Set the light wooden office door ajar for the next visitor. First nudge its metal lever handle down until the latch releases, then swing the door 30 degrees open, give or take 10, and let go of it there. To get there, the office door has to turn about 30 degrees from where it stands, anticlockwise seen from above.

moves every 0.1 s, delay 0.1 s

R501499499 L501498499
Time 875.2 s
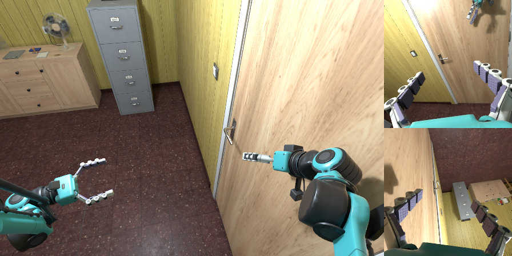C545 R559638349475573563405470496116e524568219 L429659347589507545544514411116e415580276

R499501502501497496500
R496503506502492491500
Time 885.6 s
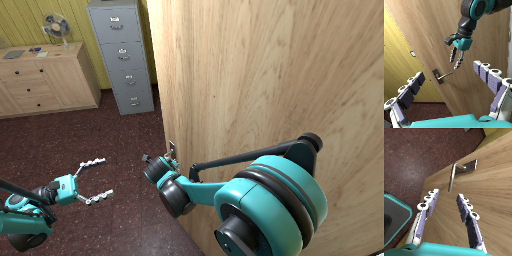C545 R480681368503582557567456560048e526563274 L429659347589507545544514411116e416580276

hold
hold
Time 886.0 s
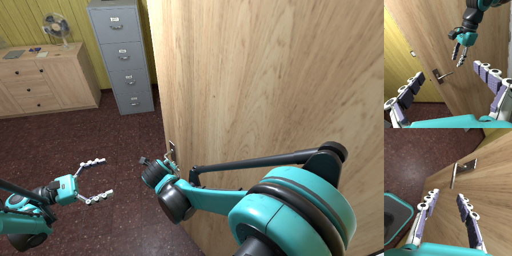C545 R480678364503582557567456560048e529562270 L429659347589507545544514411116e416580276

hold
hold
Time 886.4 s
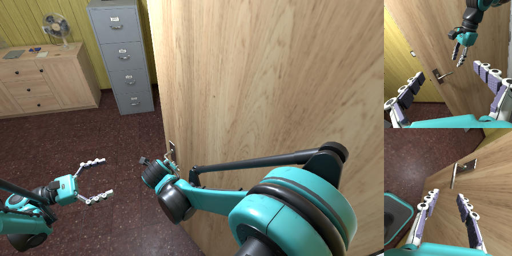C545 R480678364503582557567456560048e529562270 L429659347589507545544514411116e416580275

hold
hold
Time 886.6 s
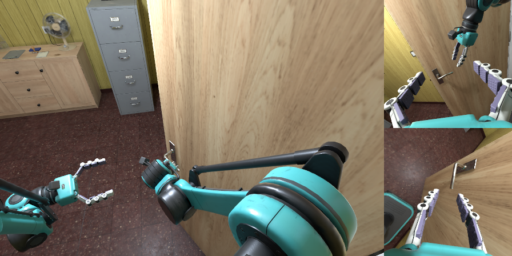C545 R480678364503582557567456560048e529562270 L429659347589507545544514411116e416580275

hold
hold
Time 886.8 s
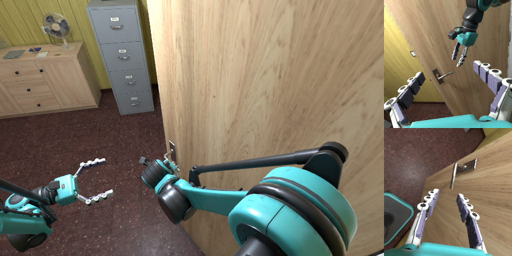C545 R480678364503582557567456560048e529562270 L429659347589507545544514411116e416580275

done
